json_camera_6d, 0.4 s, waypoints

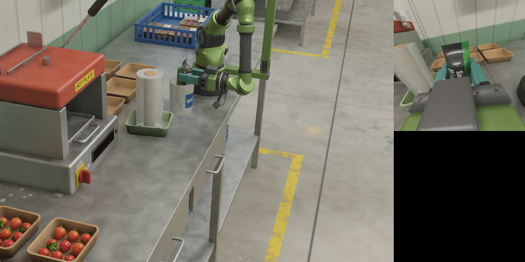R -44 -201 2070, -96 -20 20, 27 -44 85, 50. Camera 938, 4 -88 -47
{"arm": {"position": [-0.044, -0.201, 2.070], "rotation": [0.078, -0.874, -0.479, 0.274, -0.443, 0.854], "gripper": 0.050}}

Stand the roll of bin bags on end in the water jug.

{"arm": {"position": [-0.044, -0.194, 2.074], "rotation": [0.078, -0.874, -0.479, 0.274, -0.443, 0.853], "gripper": 0.076}}
